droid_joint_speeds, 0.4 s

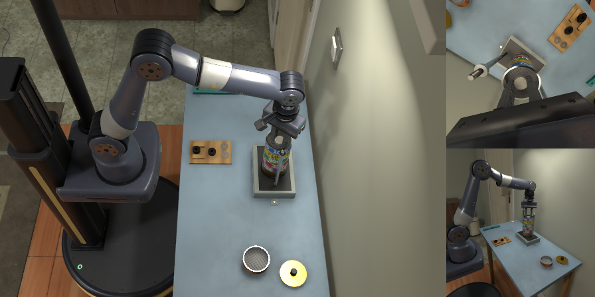R joints 2 32 70 0 78 -55, 550 -13 207, 0 0 -100, -80 59 0, 26. Torso joints 428. Base. Camera 390 -737 1284, 0 54 -84, 100 2 1

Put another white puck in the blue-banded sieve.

[0.00, 0.01, 0.03, 0.00, -0.04, 0.00, 0.84, 0.000, 0.000, 0.000, 0.000]
